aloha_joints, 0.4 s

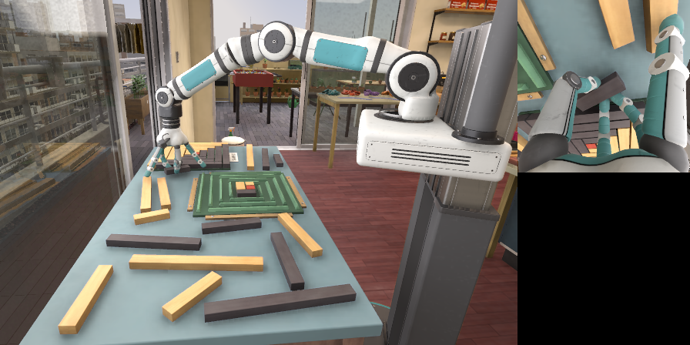R joints 1 72 49 0 59 38, 780 -14 30, 0 0 -100, 78 -62 1, 24, tips 0 -22 146, 103 -33 138, 11 16 146, -10 16 146, -99 -32 140. Torso joints 733. Base. Camera 180 906 424, 27 -89 -36, -95 -30 3
[0.020, 1.252, 0.849, -0.003, 1.034, 0.655, 0.15, 0.000, -0.022, 0.146, 0.103, -0.033, 0.138, 0.011, 0.016, 0.146, -0.010, 0.016, 0.146, -0.099, -0.032, 0.140, 0.733, 0.000, 0.000, 0.000]

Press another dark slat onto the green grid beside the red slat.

[0.013, 1.068, 1.099, -0.005, 0.967, 0.563, 0.06, 0.000, -0.011, 0.141, 0.094, -0.031, 0.143, 0.009, 0.008, 0.143, -0.007, 0.007, 0.142, -0.100, -0.033, 0.139, 0.733, 0.000, 0.000, 0.001]
